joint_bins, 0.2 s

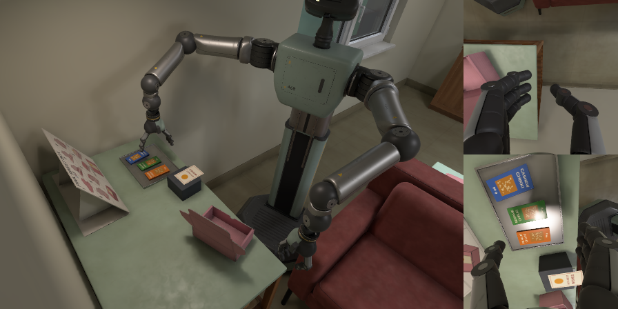R joints 93 76 -112 88 -69 1 -54, 463 -546 922, 2 0 -100, -91 41 -2, 123, tips 0 -71 145, 23 69 147, 0 69 147, -23 70 147. L joints 92 29 -111 64 -68 13 16, 652 241 942, 2 -8 -100, 38 92 -7, 31, tips 0 25 145, 23 -24 146, 0 -24 146, -23 -23 147. Torso joints 816. Base. Camera 1218 288 1824, -66 -37 -65, -53 84 7

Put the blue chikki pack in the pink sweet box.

130 136 127 112 124 135 83 247 128 128 128 128 128 128 128 128 128 128 128 128 128 128 128 128 128 128 128 64 128 128 128 128 128 128 128 128 128 128 128 128 128 128 128 128
